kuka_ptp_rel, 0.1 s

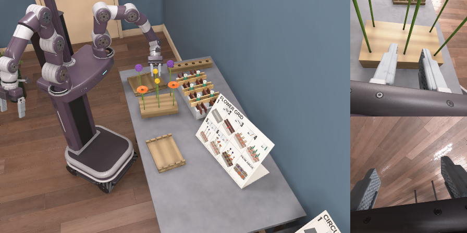R joints 82 -16 12 123 0 40 0, 103 -498 395, 5 -35 -94, 99 14 0, 94. L joints 51 11 78 67 -118 -70 -155, 375 281 171, 48 -73 -49, -83 -56 2, 34. Torso joints 709. Base. Camera 1264 -1018 1442, -35 60 -72, 87 50 0

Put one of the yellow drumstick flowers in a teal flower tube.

L: PTP_REL {A1 -1.22, A2 1.05, A3 0.00, A4 -0.66, A5 0.16, A6 0.16, A7 -0.01}
